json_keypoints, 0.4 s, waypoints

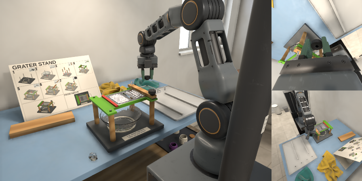R 506 -79 1042, 0 -1 -100, -53 -85 1, 31. Base. Camera -163 477 1305, 76 -54 -36, -59 -81 -2
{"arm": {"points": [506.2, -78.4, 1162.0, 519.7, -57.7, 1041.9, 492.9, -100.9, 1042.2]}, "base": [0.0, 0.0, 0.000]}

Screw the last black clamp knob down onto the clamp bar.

{"arm": {"points": [511.0, 4.6, 1194.7, 514.0, 14.0, 1074.6, 508.5, -5.2, 1074.7]}, "base": [0.0, 0.0, 0.001]}
